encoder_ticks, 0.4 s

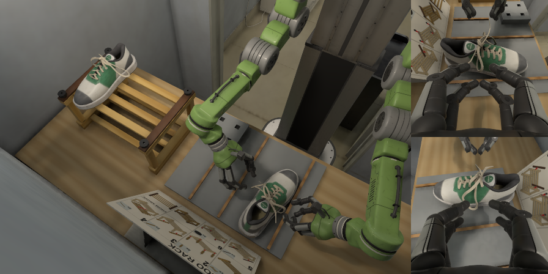R joints 5 -13 78 31 80 -115 44, 539 -68 126, 8 66 -74, 99 -11 0, 33, tips 18 -25 147, 18 25 147, -18 40 146, -18 -41 147. L joints 11 6 65 21 90 -127 37, 558 113 124, -5 -70 -71, -100 7 0, 33, tips 18 25 147, 18 -25 146, -18 -8 147, -18 8 146. Torso joints 748. Base. Camera 880 50 1024, -39 -30 -87, -55 84 -4
2102,1905,2937,2404,2959,741,2545,33,18,-25,147,18,25,147,-18,40,146,-18,-41,147,2169,2122,2787,2287,3067,598,2465,33,18,25,147,18,-25,146,-18,-8,147,-18,8,146,748,0,0,2048

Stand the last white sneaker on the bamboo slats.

2105,1904,2981,2393,2983,700,2586,33,18,-25,147,18,25,146,-18,41,146,-18,-41,147,2180,2124,2823,2266,3092,561,2493,33,18,25,147,18,-24,146,-18,-8,147,-18,8,146,748,0,0,2048
